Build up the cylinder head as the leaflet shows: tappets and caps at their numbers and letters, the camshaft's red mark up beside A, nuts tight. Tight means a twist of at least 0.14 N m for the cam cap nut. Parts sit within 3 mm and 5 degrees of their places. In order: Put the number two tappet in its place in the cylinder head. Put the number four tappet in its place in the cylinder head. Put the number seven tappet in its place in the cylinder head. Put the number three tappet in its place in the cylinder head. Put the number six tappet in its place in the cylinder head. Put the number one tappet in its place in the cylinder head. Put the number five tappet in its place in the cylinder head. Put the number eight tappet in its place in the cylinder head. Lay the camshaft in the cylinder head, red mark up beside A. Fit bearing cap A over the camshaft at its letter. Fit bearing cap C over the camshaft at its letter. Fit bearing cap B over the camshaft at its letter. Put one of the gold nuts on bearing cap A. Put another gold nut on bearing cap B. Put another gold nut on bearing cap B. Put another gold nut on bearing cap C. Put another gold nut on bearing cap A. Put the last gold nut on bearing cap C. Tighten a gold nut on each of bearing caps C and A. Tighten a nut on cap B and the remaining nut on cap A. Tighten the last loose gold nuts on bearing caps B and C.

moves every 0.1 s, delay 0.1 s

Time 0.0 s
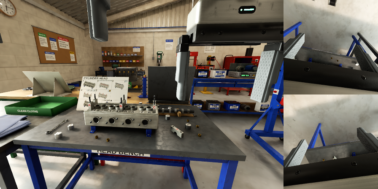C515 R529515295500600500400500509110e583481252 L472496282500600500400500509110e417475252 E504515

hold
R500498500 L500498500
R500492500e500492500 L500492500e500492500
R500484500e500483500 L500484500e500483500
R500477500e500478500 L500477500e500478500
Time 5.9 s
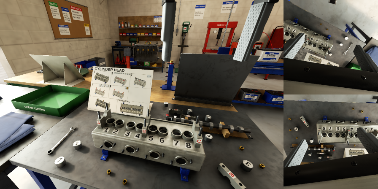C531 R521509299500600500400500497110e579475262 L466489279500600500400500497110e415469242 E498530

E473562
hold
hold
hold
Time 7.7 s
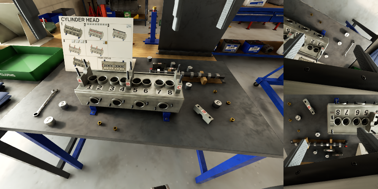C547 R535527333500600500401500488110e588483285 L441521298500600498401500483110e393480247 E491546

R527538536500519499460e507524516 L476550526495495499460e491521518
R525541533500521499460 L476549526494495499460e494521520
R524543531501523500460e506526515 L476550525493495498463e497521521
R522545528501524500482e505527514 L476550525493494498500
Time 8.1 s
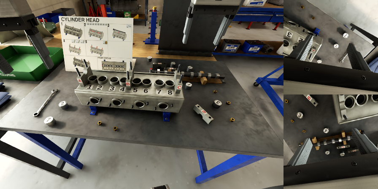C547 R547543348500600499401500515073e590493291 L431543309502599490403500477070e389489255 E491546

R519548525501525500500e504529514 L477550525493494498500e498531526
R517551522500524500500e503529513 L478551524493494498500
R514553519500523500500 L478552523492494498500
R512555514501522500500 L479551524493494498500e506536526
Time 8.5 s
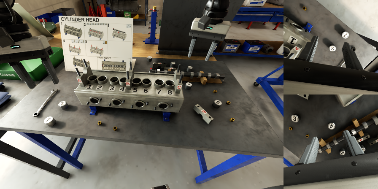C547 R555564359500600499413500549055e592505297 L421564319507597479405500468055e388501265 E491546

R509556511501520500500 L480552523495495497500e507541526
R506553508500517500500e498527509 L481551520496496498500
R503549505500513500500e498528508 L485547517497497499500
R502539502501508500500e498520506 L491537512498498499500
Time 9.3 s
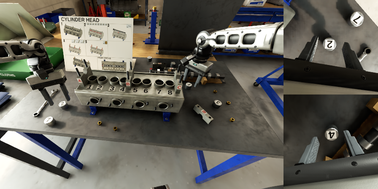C547 R560600365500600500437500578055e590522304 L409599332514594468409500459055e396525281 E491546

R500499500
hold
hold
L501505500
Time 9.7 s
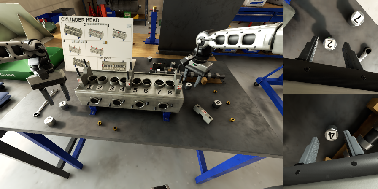C547 R560600365500600500437500578055e590522304 L409599332514594468409500459055e396525281 E491546

L501509500
L500511500
L500510500501500500500
L500507500
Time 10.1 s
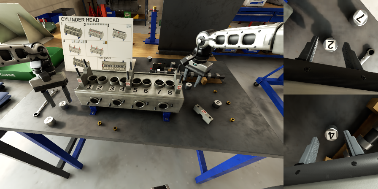C547 R560600365500600500437500578055e590522304 L409602332514594469409500459055e396527282 E491546

L500504500500500500460
L500502501500500500460
L500501500500500500463
hold
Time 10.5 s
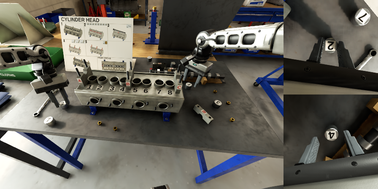C547 R560600365500600500437500578055e590522304 L409604332514594469409500459030e396528282 E491546

L500499500
L500490500
L500477500
L501461500
L502449500
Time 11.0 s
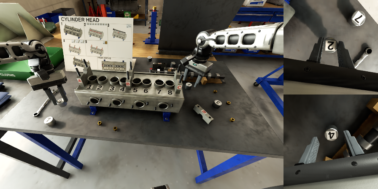C547 R560600365500600500437500578055e590522304 L409598332514594469409500459030e396526281 E491546

L504441501
L506438502
L510437503e510471499
L514438503
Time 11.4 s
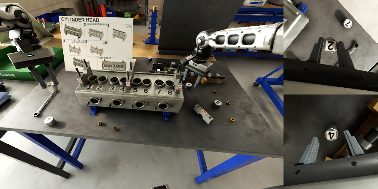C547 R560600365500600500437500578055e590522304 L412569333514594469409500459030e396512278 E491546

L521442505
L528448507
L535461509
L541475510
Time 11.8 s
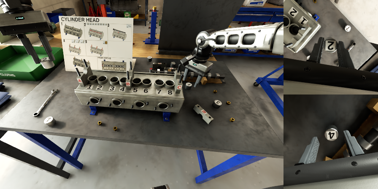C547 R560600365500600500437500578055e590522304 L421549335514594469409500459030e403505280 E491546

L549492512
L555506514e535502517
L555519514e534508517
L550529513e530514515
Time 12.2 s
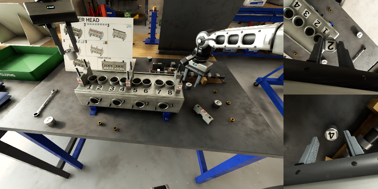C547 R560600365500600500437500578055e590522304 L445549341513594469409500459030e420504289 E491546

L538539510e521518512
L525544506
L512539503
L504529501
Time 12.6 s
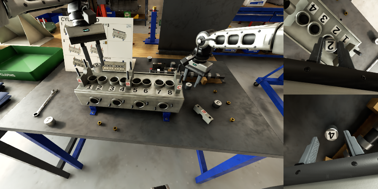C547 R560600365500600500437500578055e590522304 L457565344514594469409500459030e426512293 E491546

L500515500
L500505500
hold
hold
L499502500
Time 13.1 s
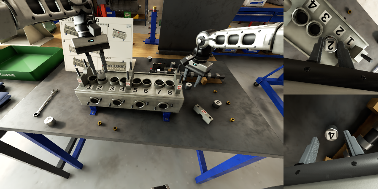C547 R560600365500600500437500578055e590522304 L457569344514594469409500459030e425514293 E491546

L499505500
L499507500
L499508500
L499509500
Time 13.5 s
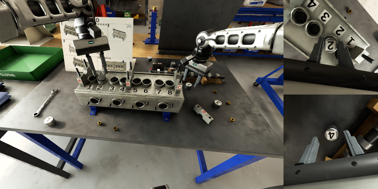C547 R560600365500600500437500578055e590522304 L457572344514594469409500459030e425515294 E491546

L500509500
L500507500
L500505500
hold
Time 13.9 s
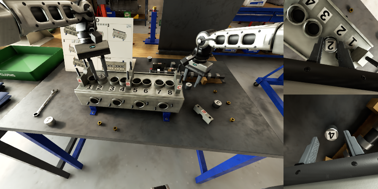C547 R560600365500600500437500578055e590522304 L457575344514594469409500459030e425516294 E491546

hold
R499505501
R499509501
R499511501
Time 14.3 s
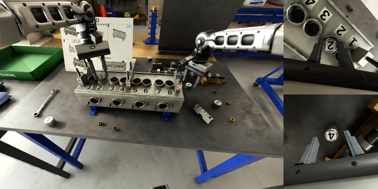C547 R559601365500600500437500578055e589523304 L457575344514594469409500459030e425516294 E491546

R500510500
R500507500
R500504500500500500460 L500503500500500500515
R500502500500500500460
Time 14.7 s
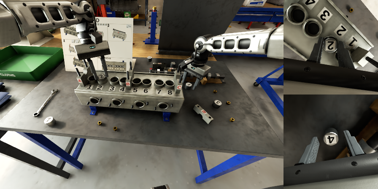C547 R559605365500600500437500578043e589524305 L457575344514594469409500459045e424517294 E491546

R500500500500500500460
R500500500500500500490
R500498500500500500490 L500499500
R500490500500501500490 L500490500
R500479500 L499478500
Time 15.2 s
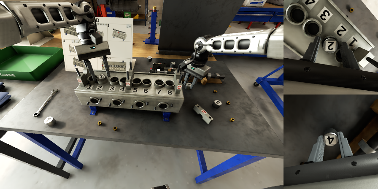C547 R559605365500600500437500578030e589524304 L457575344514594469409500459045e425517294 E491546

R497465499500503500500 L496463498500498500500
R493455498500507500500 L493454495500496500510
R486448497500510500500 L485454490500495500500
R480446495500512500500e494473497 L477461485500495500500e477474483
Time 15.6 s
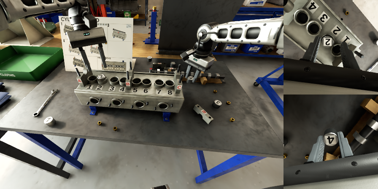C547 R558591365500600500441500581030e590518303 L455561343515594469410500457054e423510292 E491546

R473448492500515499500e489472498 L467474479500494499500
R468451490500516499500e486474499 L459488474500493499500
R463455490500517500500e482476501 L453503470499493500500
R459458489499518500500 L450514469499493500500
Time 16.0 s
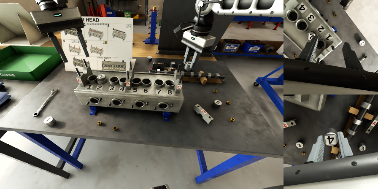C547 R548569362501600501459500591030e587507302 L442550335518594471414501449055e409501283 E491546

R457462488499518500500 L451523469499493500500
R454465487500517500500 L453530470500493500500
R453467487500517501500 L458537473500494500500
R451470486500516501500 L462543476500496500500e473517473
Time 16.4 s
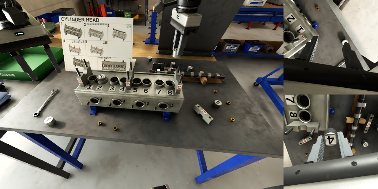C547 R529553357501600500484500599030e576498302 L422559322521594473420501440055e389505268 E491546

R449474486500514500500 L468549480e480518480
R447477486500512500500 L474554484e484525487
R447484485500508500500 L482556489e489529495
R447494485500505500500 L489553493
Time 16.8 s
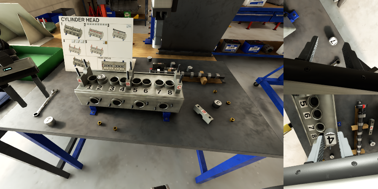C547 R508541351500600500506500600030e561492303 L408579313522594474422501437055e379514259 E491546

R452507486 L495542497
R460519489e471504501 L498530499
R469533492 L500515500
R476544493
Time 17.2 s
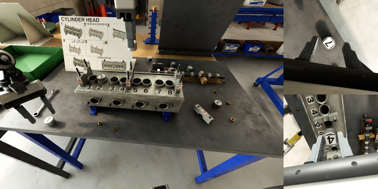C547 R488543345501600500510500599030e546492303 L405597311522594474422501437055e378522259 E491546

R484550495
R492548498
R497538499
R499527499
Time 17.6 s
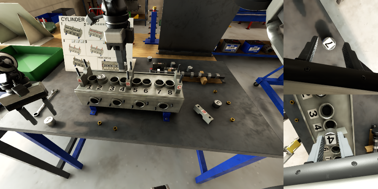C547 R480563343501600500510500600030e541499307 L405599311522594474422501437055e378522259 E491546

R500513500
R500504500
hold
hold
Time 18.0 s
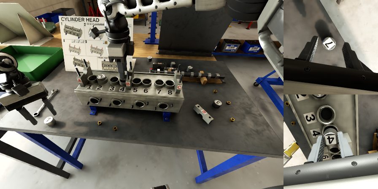C547 R480570343500600500510500600030e541502308 L405598311522594474422501437055e377522259 E491546

hold
R500502500
R501505500
R501507500
R500508500
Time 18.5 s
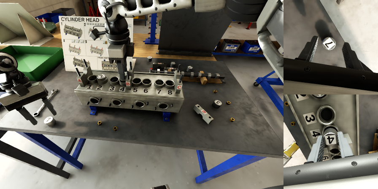C547 R480572343500600500510500600030e541503309 L405598311522594474422501437055e378522259 E491546

R500509500
R500509500
R500507500
R500505500
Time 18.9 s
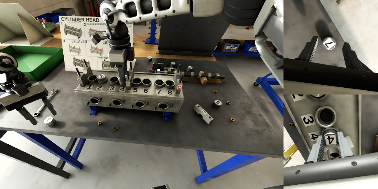C547 R480575343500600500510500600030e541504309 L405598311522594474422501437055e378522259 E491546

R500503500
hold
hold
L501505501499500500500
L501510501499499500500
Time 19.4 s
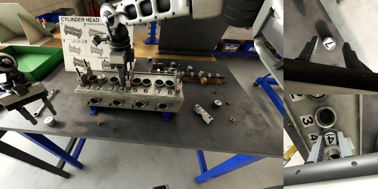C547 R480576343500600500510500600030e541505309 L405599311522594474422501437055e378523260 E491546

L501512501
L500511501
L500507501
R500501500500501500515 L500504500500500500460
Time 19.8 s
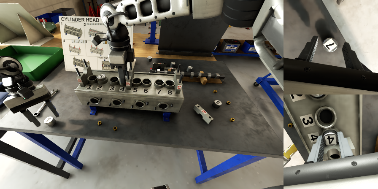C547 R480576343500600500510500600030e541505309 L405603312522594473423500437055e378524261 E491546

L500502500500500500460
R500501500500500500500 L500501500500500500460
L500500500500500500490
R500498500 L500498500500500500490
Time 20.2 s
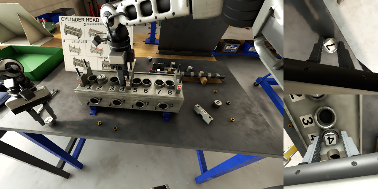C547 R480576343500600500510500599045e541505309 L405604312522594473423500437030e378525261 E491546

R500489500 L500489500500500500490
R501477500 L502477500
R502463500e502481492 L507462501500497500500
R504452500 L512451503500495500500
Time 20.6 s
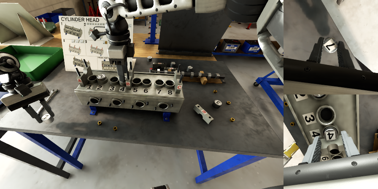C547 R480567343500600500510500599045e542500308 L406595312523594474424500435030e378521259 E491546

R508445500 L522446506500493500500e504478500
R514443499 L532448508500492500500e508476504
R523447498 L542453510499491500500e513477511
R532454498 L547458512499490500500
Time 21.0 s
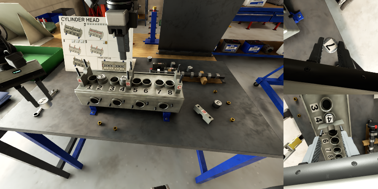C547 R484546343500600500510500599045e544493304 L416575314525594476430500428030e379514259 E491546

R541468498 L552463513500489500500
R549482497500502499500 L554468514500488500500
R555497496500505498500 L556472514500488500500e526481521
R559509496499507496500 L558475515500488499500e529480520
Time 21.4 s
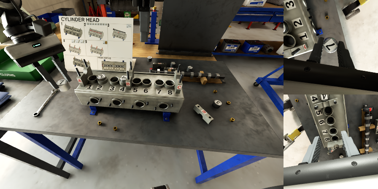C547 R506535341501600500514499599045e564486299 L442559321528594480445499417030e390504269 E491546

R560519496499510495500 L559477515501489499500e532482521
R558524496499512494510 L560480515500490499500e535485521
R555528495498513494500 L560482515500491500500
R554531495497515494500e531509490 L560485515500492500500
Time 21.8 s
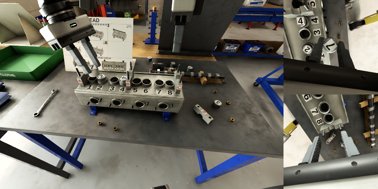C547 R531545339508600498530500596055e582489294 L467550327531594485458499409030e406497278 E491546

R553533495497516493500e530514491 L561488516501493500500
R552533495497516493500e530522494 L562492515
R552535495497516493500e529527496 L562497515501498499500
R551537496496516494500e528529495 L561505515
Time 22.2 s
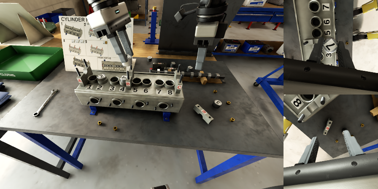C547 R553559337516598490551500586055e594497291 L493546333532594487464499407030e427496287 E491546

R548538495496515494500e525530495 L554516513
R547540495496515494500e522531495 L546526511
R544542495496514495500e519529494 L533536509
R541545496497512496500e516530495 L521541506
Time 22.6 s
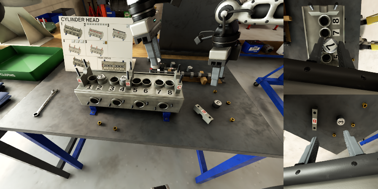C547 R571574335521596481567500574055e602507290 L512554337532594487465500406030e443501291 E491546

R533546497497510496500e511527497 L510538503500500500500
R525545497498508497500e507525499 L503529502
R514537498499505498500e503519501 L500516501
R506527499499503499500 L499505500
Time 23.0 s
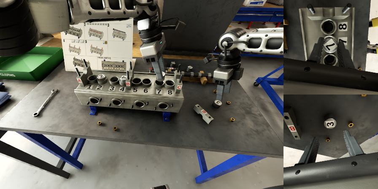C547 R584593333522594474577500564055e607519288 L516569339532594487465500406030e449509294 E491546

R501514500
R500505500 L499500500
hold
hold
R500500500 L500502500
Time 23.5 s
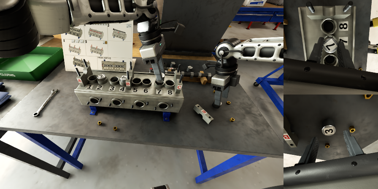C547 R585598333522594473578500563055e607522289 L516569339532594488465500406030e448510294 E491546

L501505500
L501507500
L500508500
L500508500
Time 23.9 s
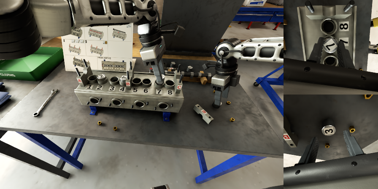C547 R585598333522594474578499563055e607522289 L516571339532594487465500406030e448511294 E491546

L500508500
L500508500
L500506500
L500503500
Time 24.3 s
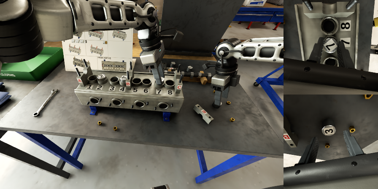C547 R585598333522594474578499563055e607522289 L516575339532594487465500406030e448513295 E491546

hold
hold
R499505500
R498510500
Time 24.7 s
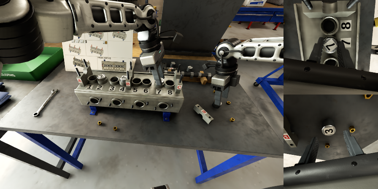C547 R584599333522594474578500563055e607523290 L516575339532594488465500406030e448513295 E491546

R498512500500499501500
R499510500
R500507500
R500504501500500500460 L500501500500500500515
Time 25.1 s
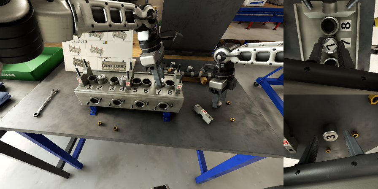C547 R584603333521594474577500563055e606524290 L516575339532594488465500406030e448513295 E491546

R500502501500500500460
R500501500500500500466
hold
R500499500 L500498500
R500490500500501500500 L500491500
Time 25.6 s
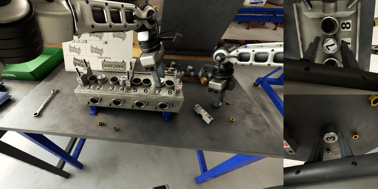C547 R584604333521594473577500563030e606524291 L516575339532594487465500406045e448513295 E491546

R499477500500503500500 L497482501500499500500
R496462500501509500500 L487475505500497500500
R492451500500515500500 L475472509500494500500
R485445500500521500500e497480499 L462472513500491500500
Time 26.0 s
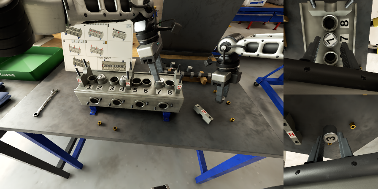C547 R583592333519594473583500556030e607522289 L513567340533594489468500405045e446510294 E491546

R478444500499526499500 L453474517500489500500
R470447501499530499500 L448478519500486500500
R464452502500532500500 L446480519500484500510e469486491
R458457503500533500500 L446482519500483500500
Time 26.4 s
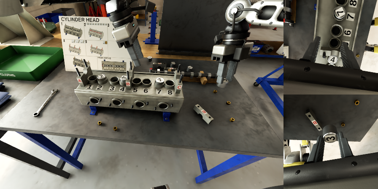C547 R571567334505594467599499514030e604512290 L490556348534594496488500401051e430502291 E491546

R454462503499534500500 L446483520500482500500
R449469504499535500500 L446485520500481500500
R447474505500536500500 L445487520500480501500
R445477505500536500500e482483507 L444490520500480501500
